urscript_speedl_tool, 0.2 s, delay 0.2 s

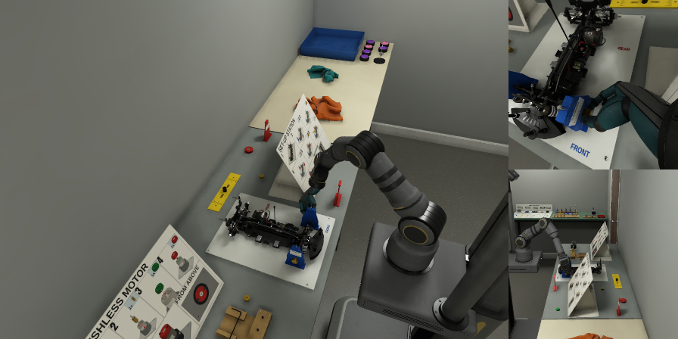R 156 1017 814, 17 60 -78, -75 59 29, 4, tips 14 29 104, 15 53 104, 6 38 53. Base. Camera 1066, -4 68 73, 100 6 0

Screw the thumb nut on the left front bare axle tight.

speedl(in_tool([-0.001, 0.001, -0.002, -0.26, -0.01, -0.19]), a=5)
rq_move(255)
set_thumb([-0.004, -0.085, 0.036])
set_index([-0.004, 0.069, 0.027])
set_middle([0.000, 0.000, 0.000])
set_base([0.000, 0.000, 0.00])
